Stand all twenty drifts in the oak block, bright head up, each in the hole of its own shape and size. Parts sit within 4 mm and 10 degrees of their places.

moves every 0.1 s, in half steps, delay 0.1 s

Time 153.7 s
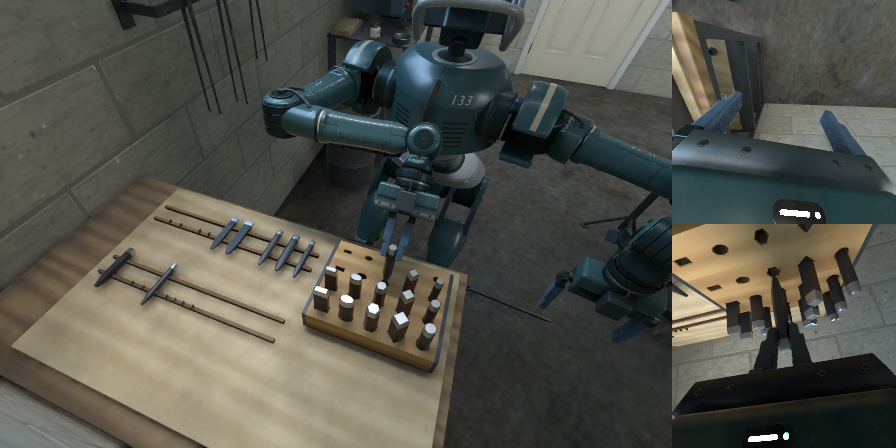C547 R530626347474571435593500462017e476591416 L612639321499600500584500446110e673600363

R499526498
R500530500
R498534501
R500536500e496528501
R500532500
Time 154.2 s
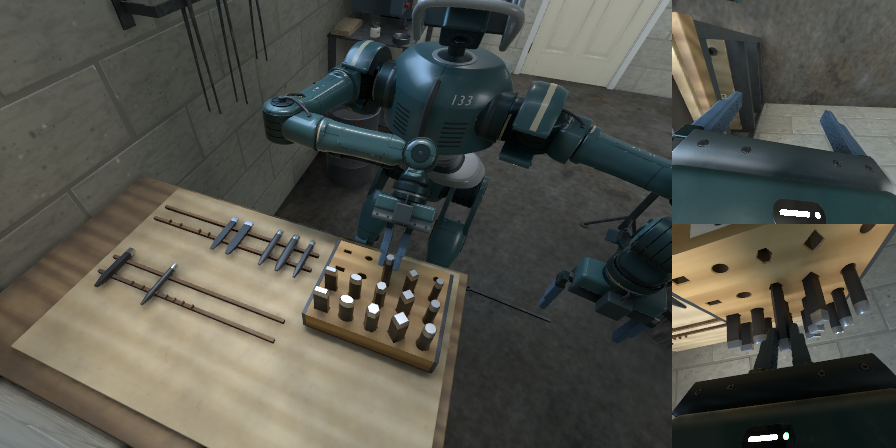C547 R529634347474571435593500462017e476595416 L612639321499600500584500446110e673600363

R500526500
R500516500
R500510500
hold
R500500500
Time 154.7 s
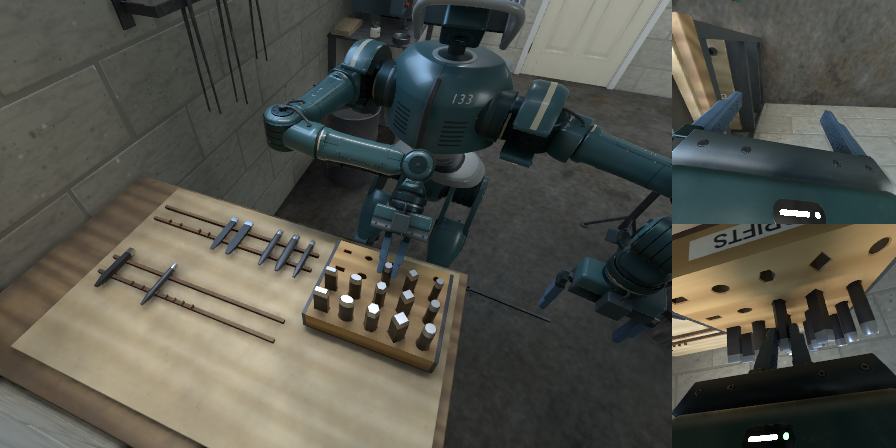C547 R530639347474571435593500462017e476599416 L612639321499600500584500446110e673600363

hold
hold
R500500500498500501513
hold
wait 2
R500494500
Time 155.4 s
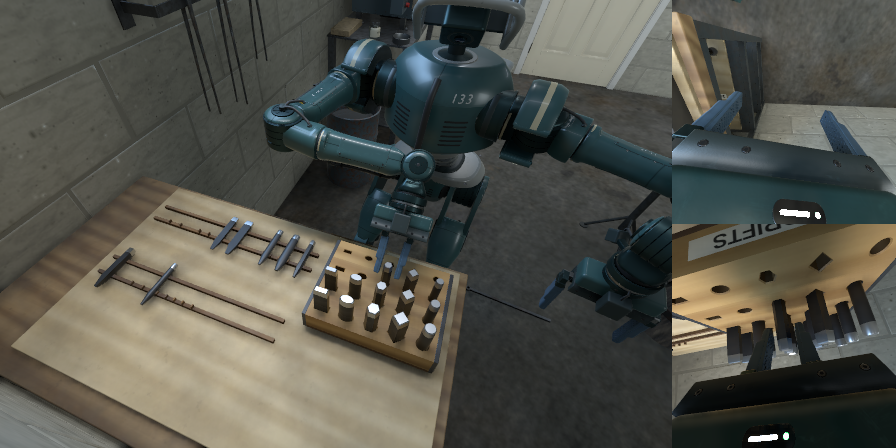C547 R530639347473571434593500462030e476599416 L612639321499600500584500446110e673600363

R500482500
R500468500
R500454500
R496450505497506492500
R486458512494520480500
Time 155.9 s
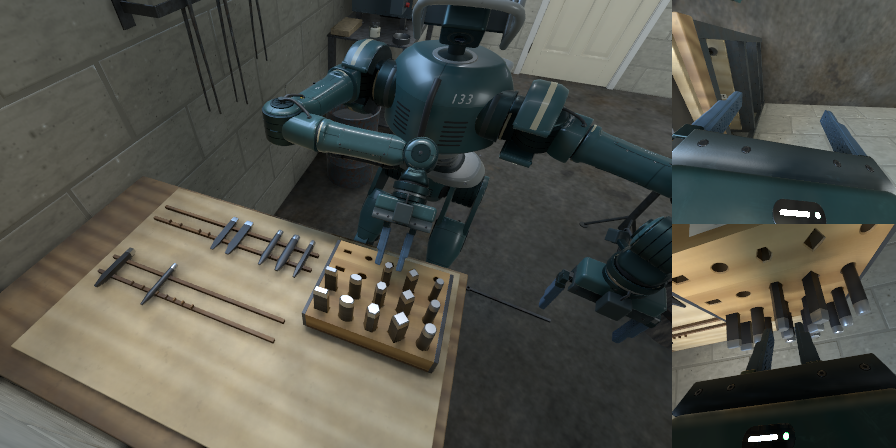C547 R529631347474570434592499462030e476595416 L612639321499600500584500446110e673600363

R475470520488534467500
R468484524484544458500
R460494530481554450500
R455500533477562445500
R450506537474566440500e462542540
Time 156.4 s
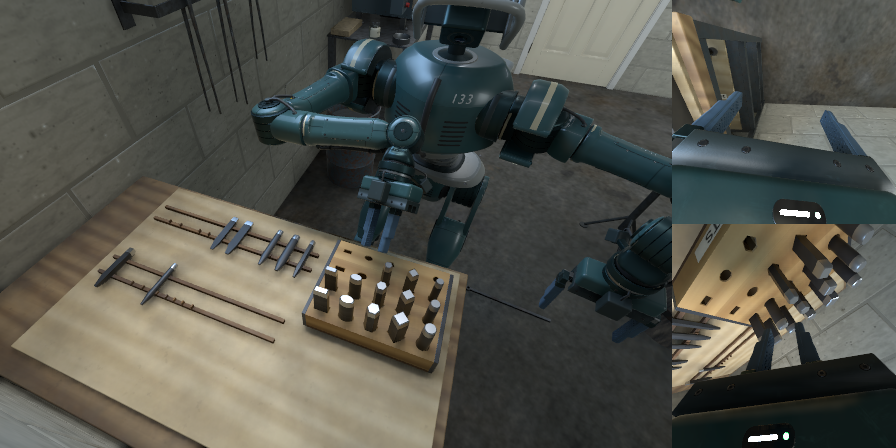C547 R521625353474571435564462433030e470599421 L612639321499600500584500446110e673600363

R446512542473568436500e456538549 Le497504499
R443516544472570434500e458544555
R443520544472572434500e458538560
R443522544473570436500e463538566
R441526545475570435500
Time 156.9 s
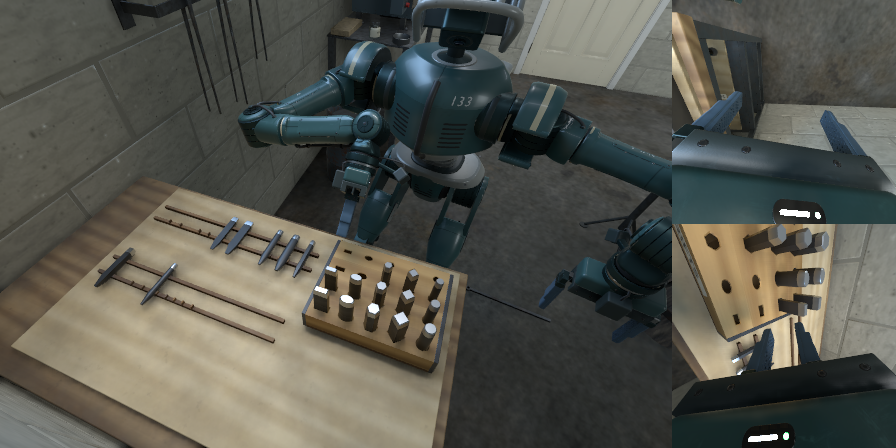C547 R506629365474571434479429432030e458610435 L612639321499600500584500446110e673601363

R443528544475570435500
R443530541472572434500
R447530539473570436500
R449532539476566439500
R453530537476562444500
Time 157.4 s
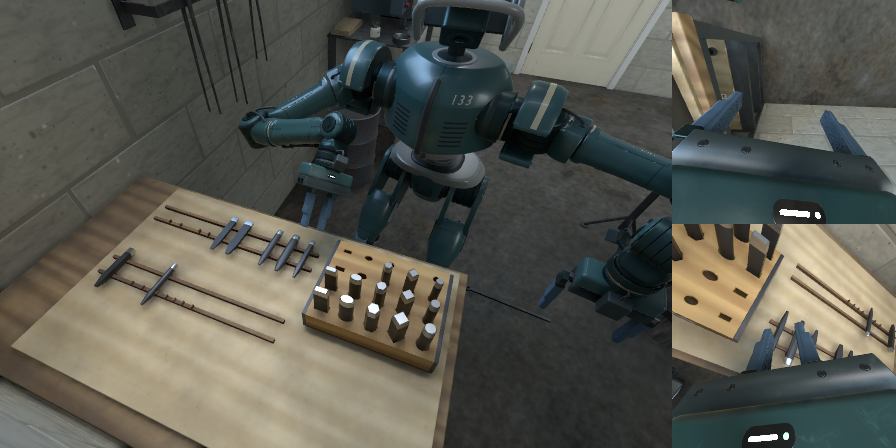C547 R490637376474571434411456487030e452625456 L612639321499600500584500446110e673600363

R458530531478556447500
R465530526481550455500
R473530521485540464500
R482526512490526475500
R492524506495512489500
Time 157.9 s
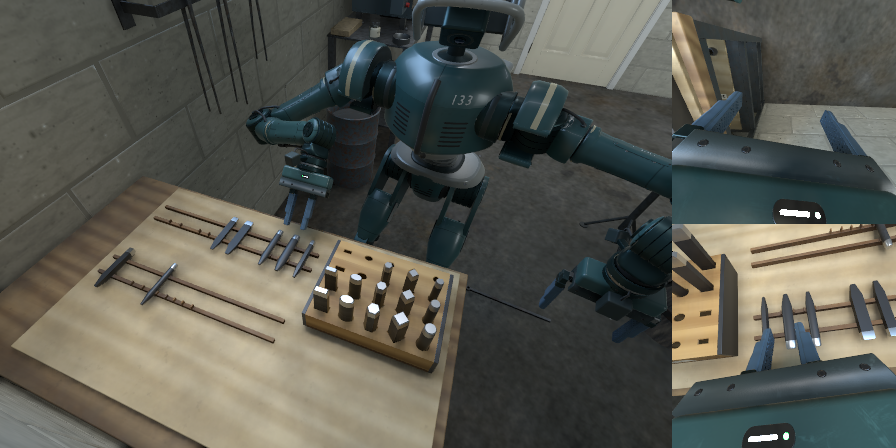C547 R480645384474571434406498535030e452634475 L612639321499600500584500446110e673600363

R498518501
R500508500501500502500
R500502500
hold
hold
hold
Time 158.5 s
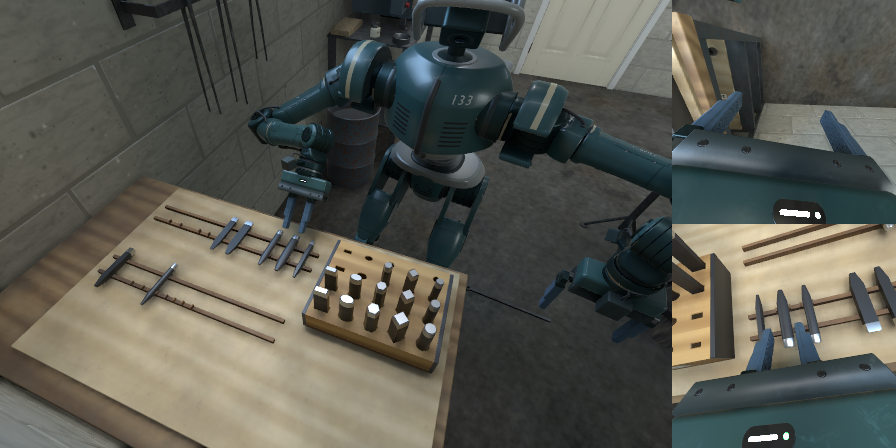C547 R480648384474571434407501538030e453636478 L612639321499600500584500446110e673600363

R498508494
R496520491
R496530491
R497536495
R499534498
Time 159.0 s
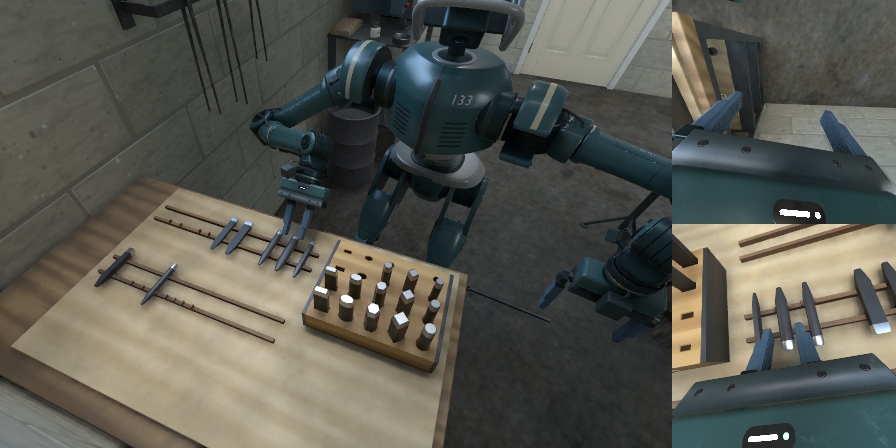C547 R479653383474571434407501537030e454637478 L612639321499600500584500446110e673600363

R500530500
R500522500
R501514502
hold
R500502500
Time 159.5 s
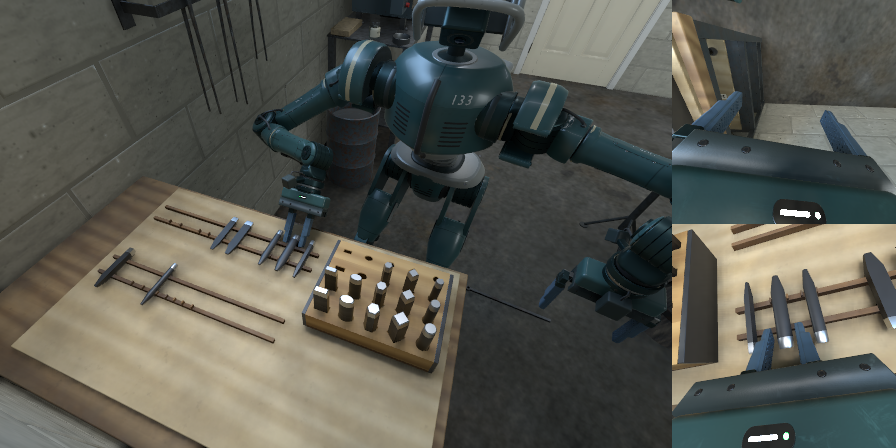C547 R479659383474571434407501538030e455640481 L612639321499600500584500446110e673600363

hold
hold
R500500500500500500470
hold
hold
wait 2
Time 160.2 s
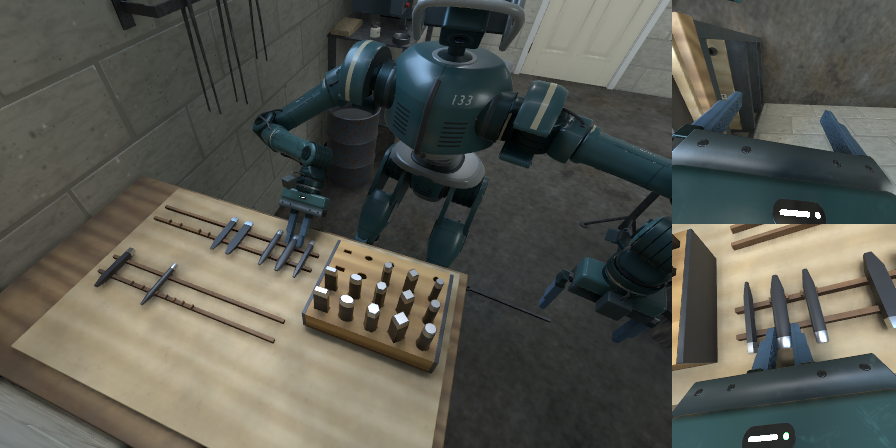C547 R479659383474571434407501538020e455640481 L612639321499600500584500446110e673600363

hold
R500492500
R500480500
R500462500
R502452499501496502500
R508448494503486512500
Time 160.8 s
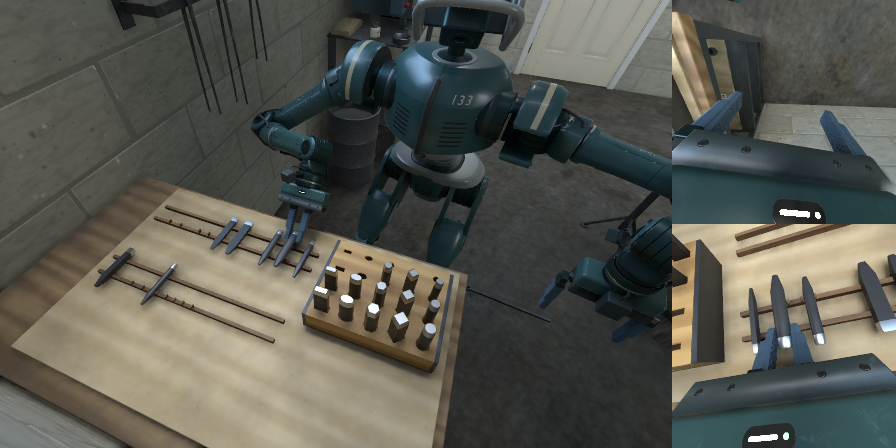C547 R479654383474571435407500537020e455639479 L612639321500600500584500446110e673600363

R517450489510474525500
R524452481516460538500
R527456479519450545500
R534458475522442553500
R537460472522438557500
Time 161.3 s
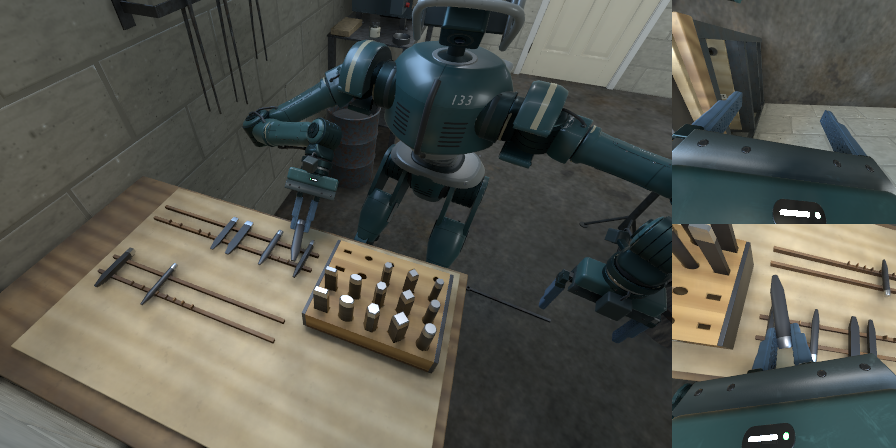C547 R485641379474572435405468502020e452631467 L612639321500600500584500446110e673600363

R541460467523432562500
R542462466526432562500
R544464465527430564500
R547466463525428565500
R546468464525430565500
